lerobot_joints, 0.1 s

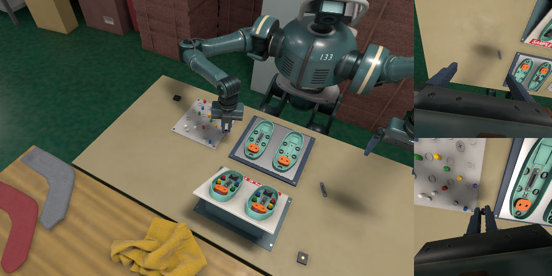R joints 92 40 -82 102 -86 99 38, 451 -162 87, -1 0 -100, -42 91 0, 10. L joints -31 139 39 78 130 -96 19, 471 342 271, -1 -1 -100, 0 -100 1, 110. Torso joints 262. Base. Camera 1094 148 897, -54 -33 -77, -52 86 -1
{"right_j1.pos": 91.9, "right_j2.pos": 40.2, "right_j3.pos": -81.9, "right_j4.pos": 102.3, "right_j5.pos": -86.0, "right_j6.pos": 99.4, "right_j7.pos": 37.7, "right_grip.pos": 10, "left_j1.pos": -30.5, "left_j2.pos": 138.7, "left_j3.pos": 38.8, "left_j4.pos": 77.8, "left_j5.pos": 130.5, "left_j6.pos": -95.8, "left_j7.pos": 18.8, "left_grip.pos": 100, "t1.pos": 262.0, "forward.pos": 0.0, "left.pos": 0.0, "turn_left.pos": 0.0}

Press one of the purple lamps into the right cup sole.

{"right_j1.pos": 91.9, "right_j2.pos": 30.0, "right_j3.pos": -82.5, "right_j4.pos": 97.0, "right_j5.pos": -86.8, "right_j6.pos": 98.2, "right_j7.pos": 54.0, "right_grip.pos": 0, "left_j1.pos": -30.5, "left_j2.pos": 138.7, "left_j3.pos": 38.8, "left_j4.pos": 77.8, "left_j5.pos": 130.5, "left_j6.pos": -95.8, "left_j7.pos": 18.8, "left_grip.pos": 100, "t1.pos": 261.9, "forward.pos": -0.1, "left.pos": -0.2, "turn_left.pos": 0.0}
